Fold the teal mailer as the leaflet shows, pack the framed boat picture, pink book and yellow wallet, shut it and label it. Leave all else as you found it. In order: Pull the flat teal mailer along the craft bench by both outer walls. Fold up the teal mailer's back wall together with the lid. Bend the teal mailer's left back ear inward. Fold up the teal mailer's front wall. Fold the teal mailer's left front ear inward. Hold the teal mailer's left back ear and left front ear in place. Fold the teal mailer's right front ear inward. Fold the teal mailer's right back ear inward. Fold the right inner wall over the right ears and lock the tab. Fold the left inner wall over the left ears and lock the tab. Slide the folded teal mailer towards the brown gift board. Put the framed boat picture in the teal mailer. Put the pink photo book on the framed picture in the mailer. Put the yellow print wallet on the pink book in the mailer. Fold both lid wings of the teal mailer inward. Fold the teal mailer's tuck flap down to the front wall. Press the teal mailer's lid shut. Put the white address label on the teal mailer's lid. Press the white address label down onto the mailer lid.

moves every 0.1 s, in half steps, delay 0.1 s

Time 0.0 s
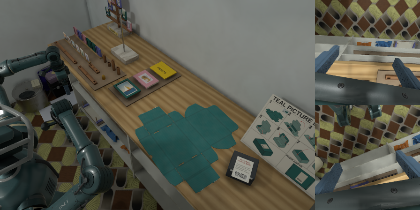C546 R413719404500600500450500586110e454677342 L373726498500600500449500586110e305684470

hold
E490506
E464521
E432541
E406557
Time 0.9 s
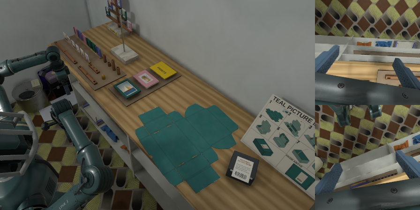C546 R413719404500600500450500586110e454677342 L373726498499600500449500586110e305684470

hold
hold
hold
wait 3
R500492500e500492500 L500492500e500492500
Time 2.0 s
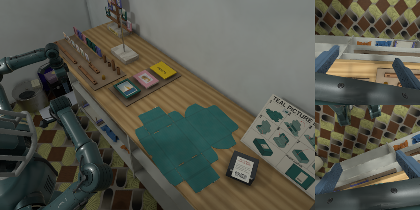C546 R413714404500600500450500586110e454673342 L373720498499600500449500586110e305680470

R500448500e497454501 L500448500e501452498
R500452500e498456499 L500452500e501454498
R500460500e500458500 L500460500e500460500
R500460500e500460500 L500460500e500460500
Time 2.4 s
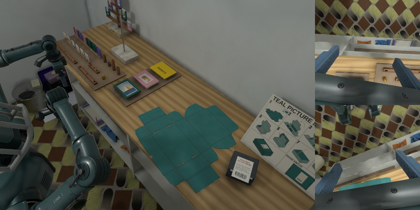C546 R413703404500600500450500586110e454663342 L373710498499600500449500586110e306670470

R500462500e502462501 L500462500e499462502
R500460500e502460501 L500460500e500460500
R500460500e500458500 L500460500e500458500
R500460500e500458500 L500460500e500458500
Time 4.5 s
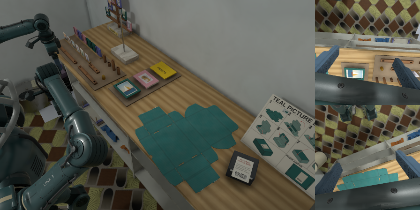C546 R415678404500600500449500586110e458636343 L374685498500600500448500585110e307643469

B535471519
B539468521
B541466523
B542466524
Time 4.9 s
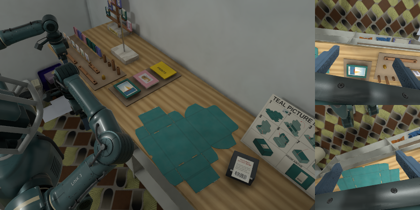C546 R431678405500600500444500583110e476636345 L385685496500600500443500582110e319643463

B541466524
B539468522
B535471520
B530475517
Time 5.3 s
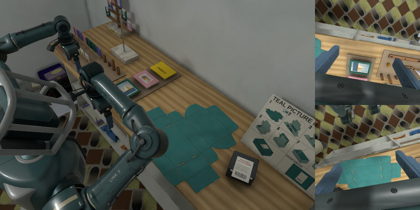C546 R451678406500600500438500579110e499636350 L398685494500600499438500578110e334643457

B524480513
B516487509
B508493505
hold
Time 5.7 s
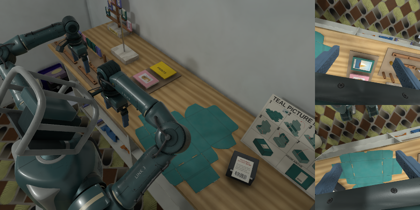C546 R463678408499600500435500576110e513636354 L407685493499600499435500576110e344643454

hold
hold
hold
hold
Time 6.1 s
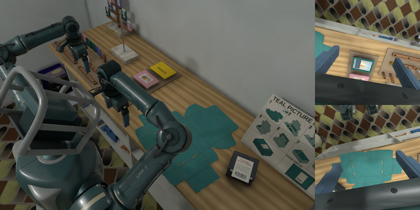C546 R462678408500600500435500576110e514636354 L406685493500600499434500575110e344643454

hold
R493502499500502506500
R484504499499506513500
R473504500498512520500e507508498
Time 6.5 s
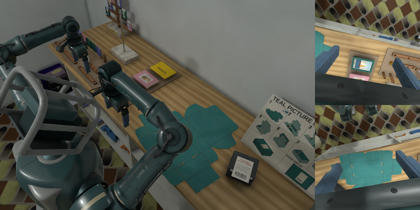C546 R462678408497600500436498577110e514636354 L407685493500600499434500575110e344643454

R463502499496518528500e510508498
R452500499493522537500e513514498
R443496500489528544500e518520498
R436486501487534550500e520524496
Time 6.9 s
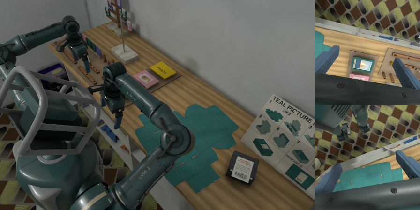C546 R453679408475597498449488585110e516639354 L407685493500600499434500575110e344643454

R432474503481540559500e522526496
R431460507473546565500e525530493
R435444514465552571500e527534495
R443428524458556575500e528538493
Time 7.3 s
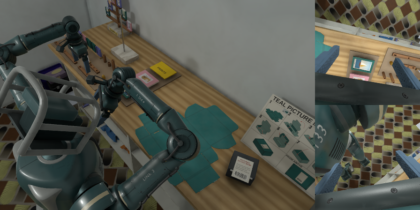C546 R439672409435576498484489598110e521644353 L407685493500600499434500575110e344643454

R459414536448558580500e528540490
R479406549437560583500e528544490
R506404565427560588500e528546488
R534408581419560591500
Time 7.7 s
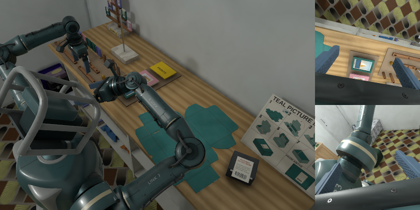C546 R432654417405529512522533592110e526652351 L407685493500600499434500575110e344643454

R565422595410558594500
R592444604405554597500
R618476608399552600500
R635512608397548603500
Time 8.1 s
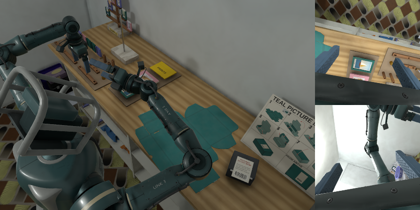C546 R447640438414484549505592539110e532662348 L407685493500600499434500575110e344643454

R644554600397546603500
R651596590398548599500
R656634573402552589500
R658662550407558580500
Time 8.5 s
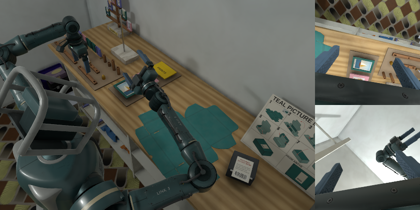C546 R477654458453487587440577479110e536672344 L407685493500600499434500575110e344643454

R658676523412562572500e510520474
R648682495418564566500e510514471
R636676467426566560500e507506474
R621668443431566554500e507510474
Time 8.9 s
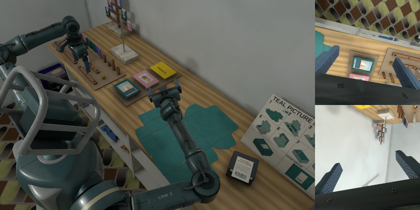C546 R509691460492532595403520485110e538677338 L407685493500600499434500575110e344643454

R613654425438566546500e506506476
R604638411445566536500e505498477
R594618404450564528500e503496481
R580596405456558522500e503498481
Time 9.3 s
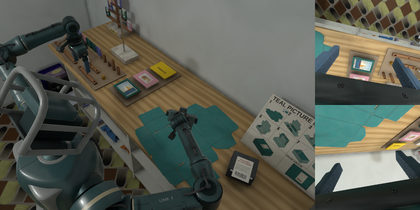C546 R533723443517570570405492531110e540678332 L407685493500600499434500575110e344643454

R567580407461552516500e502496486
R553566413467546513500e502500486
R541548426474538511500e502500486
R531536439479530508500e501496493
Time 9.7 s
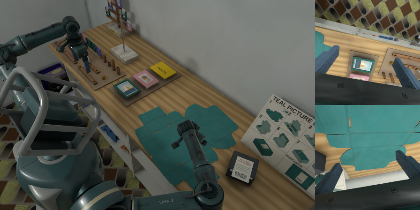C546 R546738424528587540424495565110e540678329 L407685493500600499434500575110e345643454

R521526454483522504500e501498493
R513514471490514502500e500500500
R504506487
R501502496499502499500
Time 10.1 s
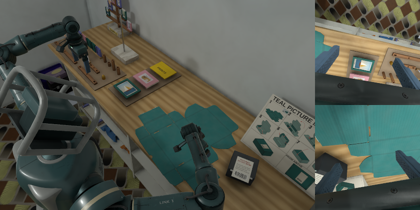C546 R550743415531591527435500576110e540678327 L407685493500600499434500575110e344643454

hold
R500500503500500500500
hold
L499502501
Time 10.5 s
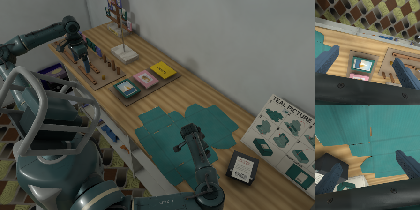C546 R550743415531591526435500576110e540678327 L407685493500600499434500575110e344643454

L496508504500498500500
L489518512500492497500
L484530520500488494500
L480542525501486493500e478548512
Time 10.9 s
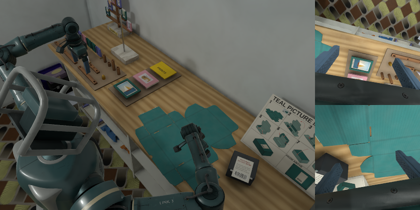C546 R550743415531591526435500576110e540678327 L405687495501600499432501573110e343644454

L481556529501482493500e477562517
L487572532498480493500e480574522
L497584530497482492500e485582525
L511594526500484492500e494592527
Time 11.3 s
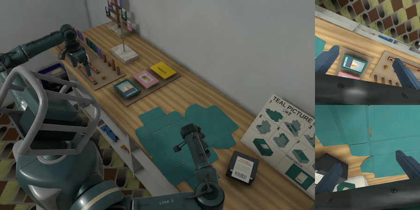C546 R550743415531591527435500576110e540678327 L402700501506600499423505564110e339657457

L532600521500486492500e507596531
L554602515500490492500e523596537
L578600507501494493500e537598540
L600590497505500494500e557592542
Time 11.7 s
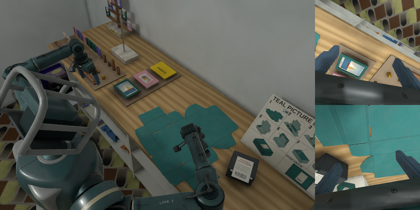C546 R550743415531591526435500576110e540678327 L410722505513599499418511557110e340677464

L617576488508504494500e570578540
L632558480512508492500e582566538
L638542472515512492500e591552534
L639526465518514492500e592534530
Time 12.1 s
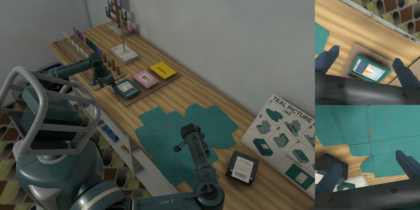C546 R550743415531591526435500576110e540678327 L436737502517598505421510560110e355694472

L633512462519514491500e592524524
L624500459522516491500e589516519
L610492460521516492500e580506514
L593486461518514492500e570498510
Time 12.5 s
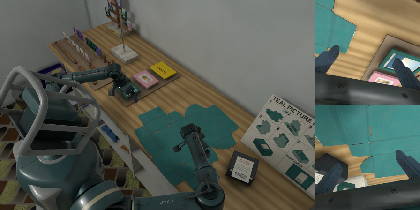C546 R550743415531591526435500576110e540678327 L464739494524595518429505570110e374700478

L575486466515510492500e554494506
L555488472512508492500e540494504
L535490483508506494500
L515496492
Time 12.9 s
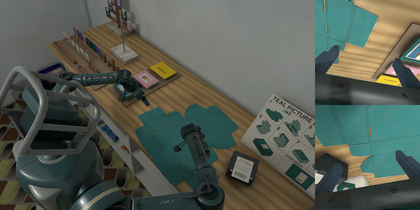C546 R550743415531591526435500576110e540678327 L478736487530592526434500575110e387699479

L504498498
L500500500500500500500
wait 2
R497528486500510500460 L539526487500506500460
R495556473500520500460 L578552474500512500460
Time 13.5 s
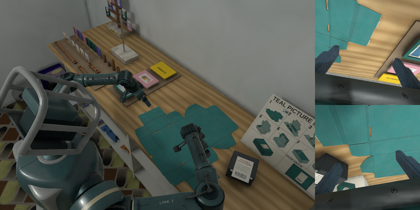C546 R550743415531591526435500576110e540678327 L479736486531591526435500576110e389699479

R497566473499518501460 L598568465501514501460
R499556483499512501460 L592566468501512501460
R498546493500506500460 L577564473500510500460
R499540499500502500460 L559562481500508500460
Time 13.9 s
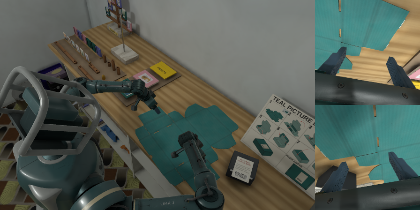C546 R549755411533592522444500583079e541683327 L497748480532592524442499581079e405706476

R500538500500500500460 L532562489501506499460
R500538500500500500460e498514509 L511560497501502499460e505518491
R500538500500500500460e498512509 L500558500499500499460
R500536500500500500460 L500554500499500499460
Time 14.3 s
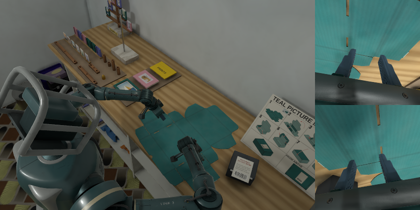C546 R549763410534592522445500584043e540687328 L505761478534591523445499584043e412711472

R500524500500500500466 L499536499500500500466
L500512500
R500500500
hold
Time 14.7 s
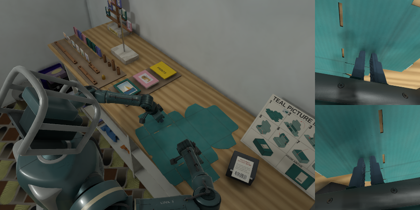C546 R549768411534592522445500584007e540690329 L505769478534591523445500584007e411713471

L500500500
R500504500 L500504500
R500510500 L500510500
R500514500 L500514500
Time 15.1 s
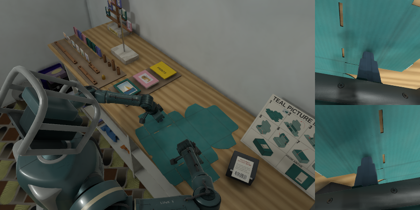C546 R549769410534592522445500584000e540690329 L505769478534591523445500584000e411713471

R500512500 L500514500
R500514500 L500516500
hold
hold
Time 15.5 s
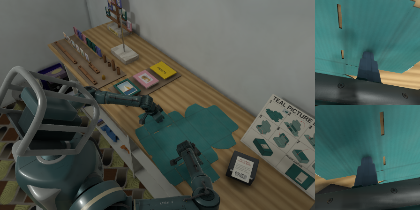C546 R549770410534591523445500584000e540691329 L505770478535591523445500584000e411714470

R500516500
L500518500
hold
R500514500 L500516500
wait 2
R497516497 L493516496
R488516492499498501500 L483516489499498501500
R475516483499496501500 L465518479497496503500
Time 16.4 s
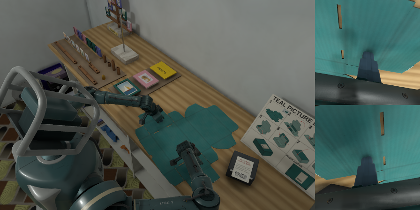C546 R549770410535591523445500584000e540691329 L505770477535591523445500584000e411714470

R461516475497494503500 L448518465499494504500
R453516468497494503500 L437518459499494504500
R452516467497494503500 L436520457497494503500
R452516467496492504500 L435520459496492504500
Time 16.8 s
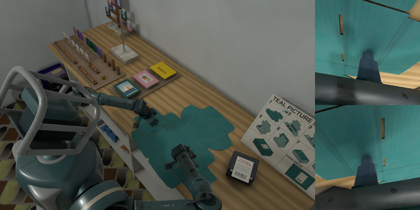C546 R542770406535590525442500581000e540691326 L495770471535590525442500581000e404716472

R452516467496492504500 L435522459497492506500
R452516467496494504500 L436522457497494506500
R451516468496494504500 L433520455496494507500
R455516469496494504500 L439520460496494507500
